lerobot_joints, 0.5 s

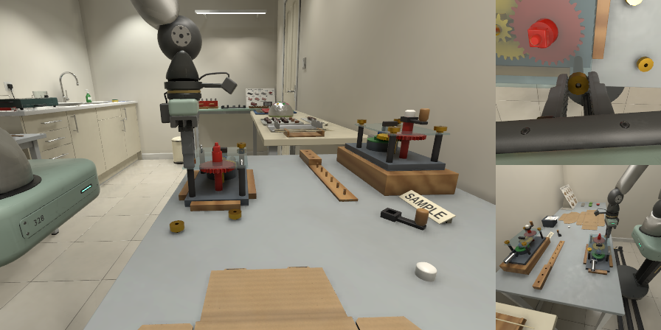R joints -27 12 -10 136 4 32 9, 361 104 896, 0 0 -100, 9 -100 0, 22. Torso joints 492. Base. Camera 451 -409 1029, 5 96 -28, 100 -6 -1
{"j1.pos": -27.1, "j2.pos": 12.3, "j3.pos": -10.0, "j4.pos": 136.2, "j5.pos": 4.2, "j6.pos": 31.8, "j7.pos": 8.6, "grip.pos": 20, "t1.pos": 491.9, "forward.pos": 0.0, "left.pos": 0.0, "turn_left.pos": 0.0}

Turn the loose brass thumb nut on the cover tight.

{"j1.pos": -41.5, "j2.pos": 13.3, "j3.pos": -25.6, "j4.pos": 136.1, "j5.pos": 10.9, "j6.pos": 32.3, "j7.pos": 70.1, "grip.pos": 15, "t1.pos": 491.7, "forward.pos": 0.0, "left.pos": 0.0, "turn_left.pos": 0.0}
